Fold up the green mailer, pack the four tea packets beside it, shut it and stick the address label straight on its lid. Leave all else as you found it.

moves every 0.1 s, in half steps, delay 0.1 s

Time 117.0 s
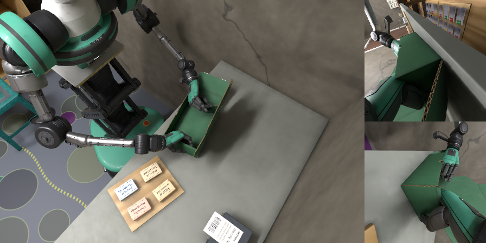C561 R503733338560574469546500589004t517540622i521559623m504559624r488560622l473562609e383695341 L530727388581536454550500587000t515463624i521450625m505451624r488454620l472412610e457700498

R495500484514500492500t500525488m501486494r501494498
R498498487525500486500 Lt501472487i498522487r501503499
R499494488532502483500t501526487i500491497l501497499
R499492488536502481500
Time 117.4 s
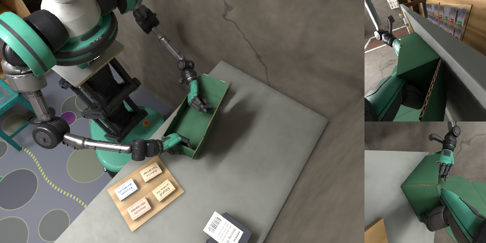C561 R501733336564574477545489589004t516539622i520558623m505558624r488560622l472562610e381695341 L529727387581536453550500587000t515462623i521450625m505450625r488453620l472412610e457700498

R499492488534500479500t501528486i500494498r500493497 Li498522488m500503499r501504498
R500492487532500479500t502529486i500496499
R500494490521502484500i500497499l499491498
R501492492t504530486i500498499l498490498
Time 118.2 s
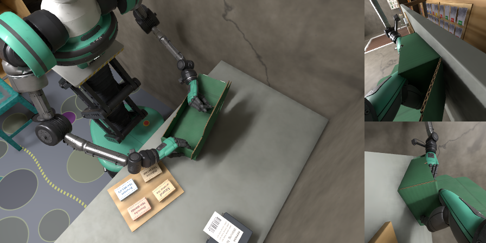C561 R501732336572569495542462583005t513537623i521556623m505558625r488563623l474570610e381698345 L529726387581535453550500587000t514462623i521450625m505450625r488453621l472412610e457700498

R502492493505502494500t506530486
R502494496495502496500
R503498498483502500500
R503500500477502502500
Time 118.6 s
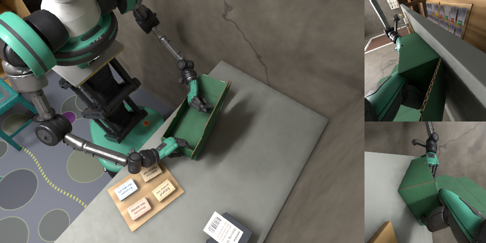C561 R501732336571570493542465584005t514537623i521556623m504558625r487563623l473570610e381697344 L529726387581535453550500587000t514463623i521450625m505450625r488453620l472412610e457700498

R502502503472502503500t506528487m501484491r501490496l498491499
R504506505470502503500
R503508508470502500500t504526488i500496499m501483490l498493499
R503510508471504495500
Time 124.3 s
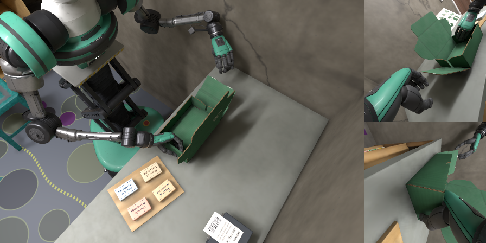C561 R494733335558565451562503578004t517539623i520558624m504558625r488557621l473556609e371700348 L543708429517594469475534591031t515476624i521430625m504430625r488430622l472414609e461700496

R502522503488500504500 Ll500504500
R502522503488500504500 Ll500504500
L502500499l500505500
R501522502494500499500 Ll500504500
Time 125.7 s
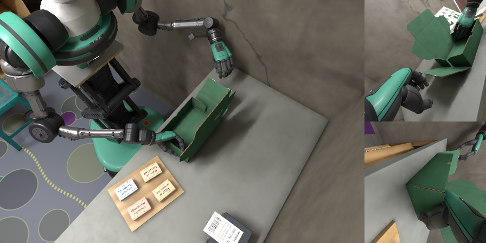C561 R495733336555565447562511578004t517539623i520558624m504557625r488557621l473556609e373700349 L544717427518593468474536590031t515476624i521430625m504430625r488430622l472428609e458701494

L494524439492530489500t500502500i500497500m500498500r500497500l500497500
R501522502496500498500 L490492437490534487500t500504500i500496500m500496500r500496500l500496500
L489476446490532487500t500502500i500498500m500498500r500497500l500498500
L491474454489530488500t500506500i500495500m500495500r500495500l500495500
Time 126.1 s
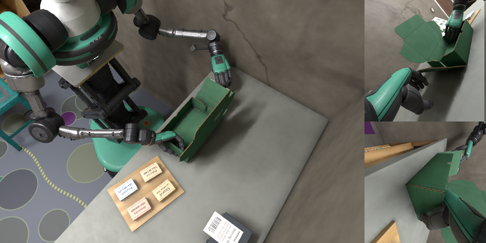C561 R495733336555565447562511578004t517539623i520558624m504557625r488557621l473556609e373700349 L543723416518590459492542590036t515479624i521427625m504427625r488427622l472425609e461702489

L493478460490528490500t500502500i500498500m501498500r500498500l500498500
L496482465490524490500t500507500i500493500m501494500r500494500l501494500
L497488467490522490500t500502500i500499500m500498500r500499500l501499500
L497492467487524490500t500507500i500494500m500493500r500494500l500494500
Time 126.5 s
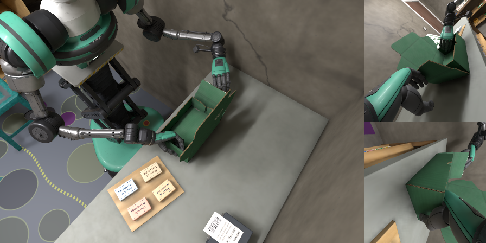C561 R495733336555565447562511578004t517539623i520558624m504557625r488557621l473556609e373700349 L541718407517584449515549586045t515483624i521423626m504423625r488423622l472421609e466701485

L496492465486524491500t500501500i500499500m500498500r500498500l500498500
L497496462487526492500t500507500i500493500m500492500r500493500l500493500
L497500460485526494500t500502500i500498500m500497500r500498500l500499500
L489506456484520492500t500507500i500493500m500491500r500493500l500494499
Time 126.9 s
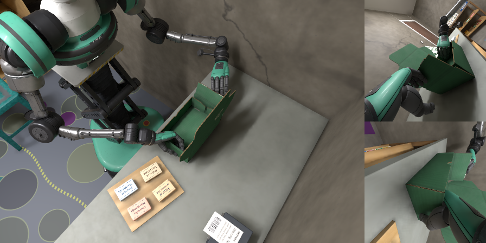C561 R495733336556564447562511578004t517539623i520558624m504557625r488557621l473556609e373700349 L540716399512578438534555576054t515488625i521419626m504418625r487418622l472415610e471700480

L481514452483512490500t501502500i500498500m500496500r500498500l500499500
L475524451486506491500t501504500i500494500m500496500r500496500l501498500
L474528452490502490500t500499500i500497500m500503500r500501500l500501500
L480528460496500491500i500495500m500503500
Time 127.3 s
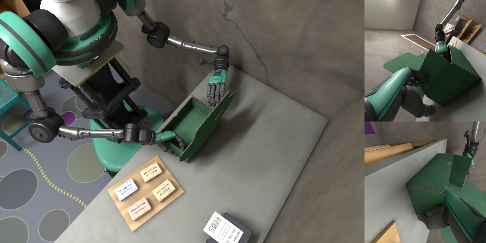C561 R495733336555564447562511578004t517539623i520557624m504557625r488556621l473556609e373700349 L536717389510569428545561565063t515493625i521417625m504411625r487413622l472411609e471701473

L485524471501498492500t500498500i501501500r500503500
L491520482506498491500t500499500i501500500m499500500r500504500l500501499
L495516486506496491500t501492500i501505500m500502500r500505500l500502499
L496516488507496490500t501485499i500507500m500504500r500504500l499502499
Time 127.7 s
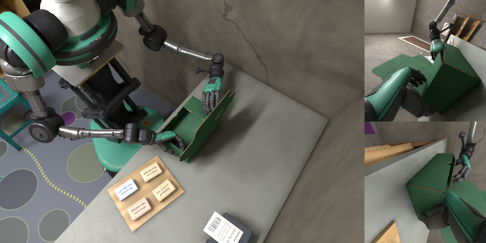C561 R495733336555565447562511578004t517539623i520557624m504557625r488556621l473556609e373700349 L532722383515567427549559564062t515492625i520414625m504414625r487415622l473416610e468702471

R500522500 L496518488510496487500t500493500i500504500m500502500
L498520491514496482500t500495500i500505500m500504500r500505500l499503498
L499522496517496477500t500497500i501505500m500505500r500507500l500505499
L499522496521496474500
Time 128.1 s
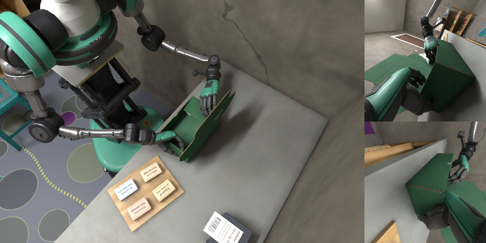C561 R495733336555565447562511578004t517539623i520557624m504557625r488556621l473556609e373700349 L531725381524570433553549570049t515482624i520419625m504417625r487419622l472419610e466703472

L499522498522498473500t500496499i501505500m500504500r500504500l500503500
L502520499522498476500t500496499i500506499m500504499r500503500l500503500
L503516500522498479500m500504499r500504500l500503500
L504514502518498481500t500496500i500506500m500504500l500503500
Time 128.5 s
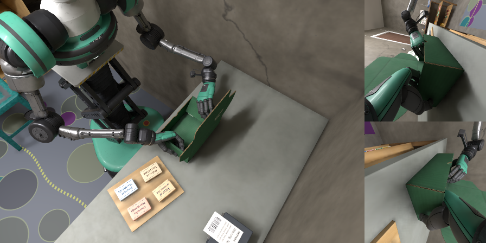C561 R495733336555565447562511578004t517539623i520558624m504557625r488556621l473556609e373700349 L531729381539573444558527576039t515477624i521423625m504423625r488426622l473424609e464703475

L504512502516500485500t500496499m500503500r500503500l500503500
L505510504514500489500t500494499i501506500m500503500r500502500
L507508502513500490500t500493499i501507500m500504500r500503500l500503500e500502500
L507508502510500493500t500493499i500507499
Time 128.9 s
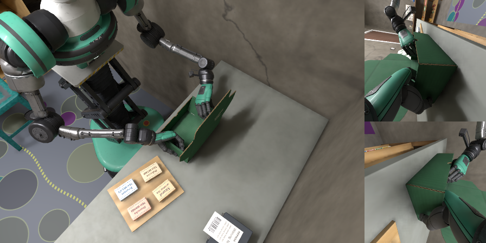C561 R495733336555565447562511578004t517539623i520558624m504557625r488556621l473556609e373700349 L531730382548574453560511579031t515473623i520427625m504427625r488430622l472428609e465703477

L504508502506500495500t501493499i500507499m500504500r500503500l500503500
L505508504505500496500t501492498i500508498m500504499r500504500l500504500
L506510505506500498500t501492498i500509498m500504499
L509512506506500498500t501491498i500511498m500504499l500503500
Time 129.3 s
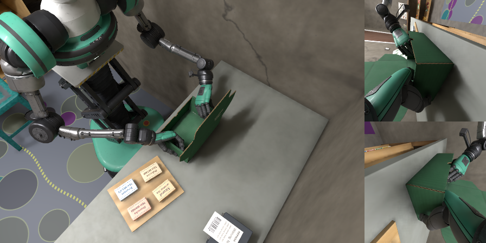C561 R495733336555564447562511578004t517539623i520558624m504557625r488556621l473556609e373700349 L532731382552574457561504579021t515467622i520430625m504432625r488434622l472431609e465703477

L509512506t501491498i500512498r500501500
L509512506504498499500t502490497i500513497
L510514507t502490497i500514497m500505499
Lt502489496i501515497
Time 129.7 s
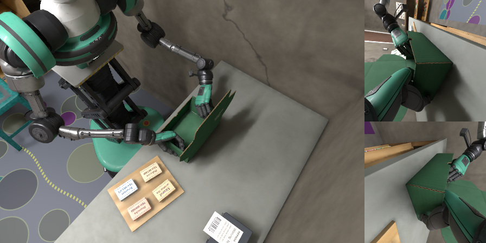C561 R495733336556564447562511578004t517539623i520558624m504557625r488556621l473556609e373700349 L532731383553574459561501579020t515466622i520429625m504432625r488435622l472434609e465703477

Lt502488496
Lt502487495i501516496m501505498r500501500
Lt502486495m501506498
Li500517495
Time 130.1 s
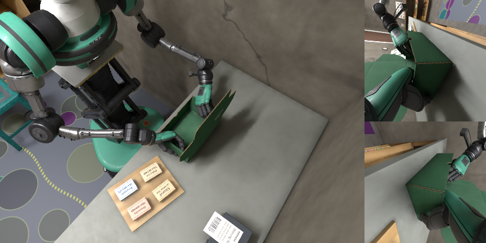C561 R495733336556564447562510578004t517539623i520558624m504557625r488556621l473556609e373700349 L532731383553574459561501580019t515465622i520430625m504432625r488436622l472434609e465703477

L509514506503500500500t502485494
L509514506500500503500t502483493i500518495m500506498
L510510507490500510500
L510508510479500518500t503482493i500519495m500507498r500504499
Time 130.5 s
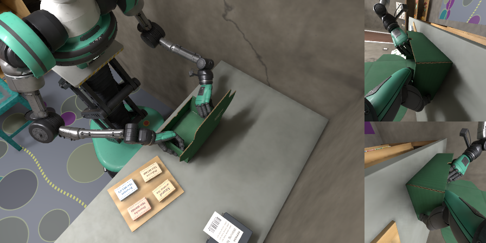C561 R495733336556564447562510578004t517539623i520558624m504557625r488556621l473556609e373700349 L532731383552574458561502579018t515465622i520430625m504433624r488436622l472434609e465703477

L512506509474498522500
L510502507472498523500t504481492i500520494m500509497r501506498
L510498507471498522500t505478491i499522493m500512496r501509497l500502500
L512496506473498521500t506477490
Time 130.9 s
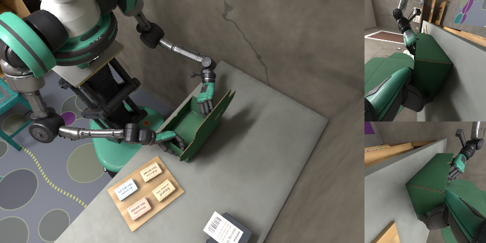C561 R495733336556564448562510578004t517539623i520558624m504557625r488556621l473556609e373700349 L532732383541572445559525577017t513464622i521432625m504432625r487433623l472434610e464704476

L511496504481498514500
Lt507475489i500514495r500510496l500507499
Li500510496m501507497
Li500509497m501506498
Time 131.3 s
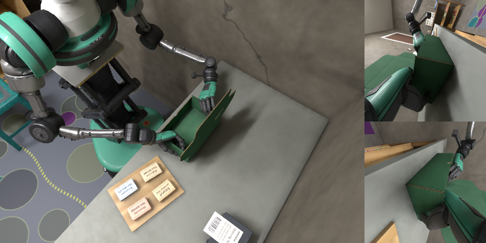C561 R495733336556565448561510578004t517539623i520558624m504557625r488557621l473556609e373700349 L533731384535569436556539573009t513463621i520440624m504437624r488434622l473429610e463704475

hold
Lt508476490
L508496501497498502500m500506497
L507498500506498495500
L506500498513496488500t507477490l499509498
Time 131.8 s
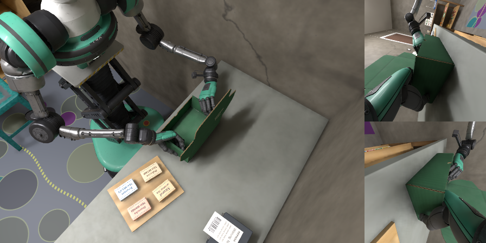C561 R495733336556564448561510578004t517539623i520558624m504557625r488557621l473556609e373700349 L533731384535570437557537573009t514462621i521440624m504437625r487434622l473430610e464704475

L503502498518496484500t507479490
L503504498522498483500t506482493i499507497m500504498r500505498l499504499
L502508496524498485500t505490496i499504498m500502499r500503499
L502510496524498485500t503494498i500502499m500501500l500502500e500498500
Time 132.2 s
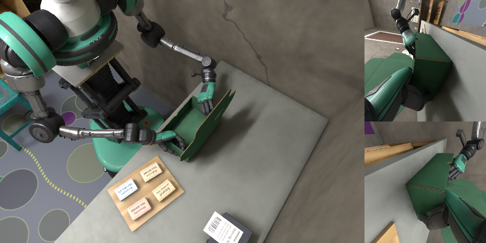C561 R495733336556564448561510578004t517539623i520558624m504557625r488557621l473556609e373700349 L533731384545573449560517578008t516461621i521439624m504437624r487437621l472435609e465703477

L500512497519498486500t501498499i500502500m500501500r500501500l500500501
L500512497516498491500t499502502i501499501m500498501r500499501l501502501
L502510499509500496500t501489497i500506498m500502499r501500500
Lt503476490i500514495m500506498r501503499
